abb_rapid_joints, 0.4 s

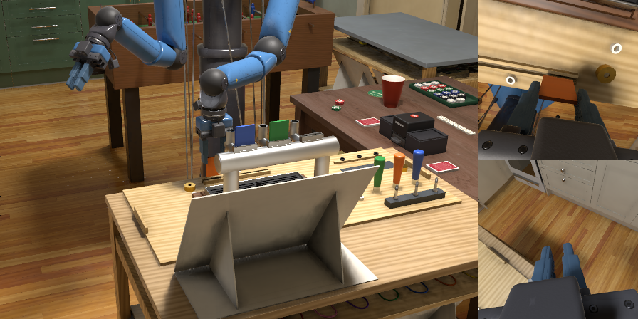R joints 44 -12 139 6 -78 -7, 392 -479 302, 63 -44 -64, -58 -81 0, 16. L joints -41 23 71 0 -94 53, 457 -107 88, 0 0 -100, 22 -98 0, 49. Torso joints 800. Base. Camera 2126 -322 838, -90 15 -41, 17 99 1
T_ROB_R: MoveAbsJ [43.5,-11.7,139.2,6.3,-77.7,-6.5], vmax, fine, tool0;
T_ROB_R: g_MoveTo 15.5;
T_ROB_L: MoveAbsJ [-40.6,22.9,71.4,-0.1,-94.1,53.2], vmax, fine, tool0;
T_ROB_L: g_MoveTo 48.8;
Set_torso [800.0];
Set_base [0.0,0.0,0.0];

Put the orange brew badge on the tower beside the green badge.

T_ROB_L: MoveAbsJ [-35.5,20.2,88.2,-1.4,-102.1,47.3], vmax, fine, tool0;
T_ROB_L: g_MoveTo 39.1;
Set_base [-0.1,0.1,0.0];
